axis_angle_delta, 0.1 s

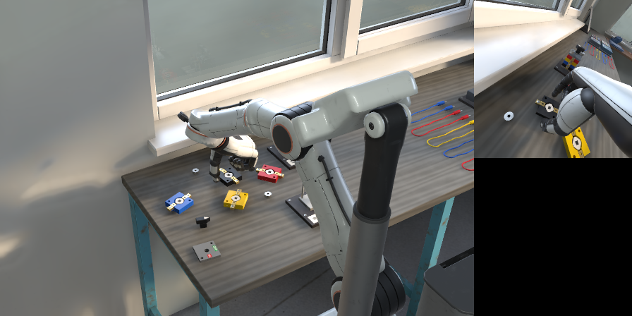R 747 -66 31, 18 2 -98, 16 -99 1, 45, tips 22 20 177, 21 112 178, 9 61 105, -14 57 94, -30 56 84. Base. Camera -514 642 1128, 70 -41 -59, -50 -86 0

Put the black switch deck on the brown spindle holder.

position: 0.1 0.0 -0.8; rotation: 0.03 -1.00 0.00 0.4; gripper: 4.5; thumb: 0.0 0.0 0.0; middle: 0.0 0.0 0.0; ring: 0.1 0.0 0.0; little: 0.0 0.0 0.0
base: 0.0 0.0 0.0
